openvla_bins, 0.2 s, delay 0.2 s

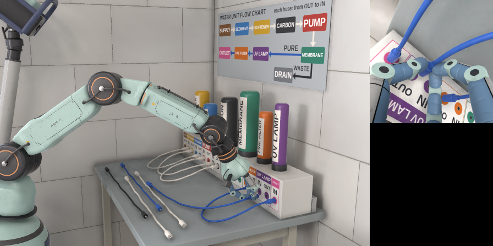R 208 231 1199, 48 83 28, -52 2 85, 6, tips 0 -14 145, 5 7 142, -5 9 144. Base. Camera 523, 0 -98 -20

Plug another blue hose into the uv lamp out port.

134 129 129 134 138 132 33 128 128 128 128 128 128 128 128 128 128 128 128
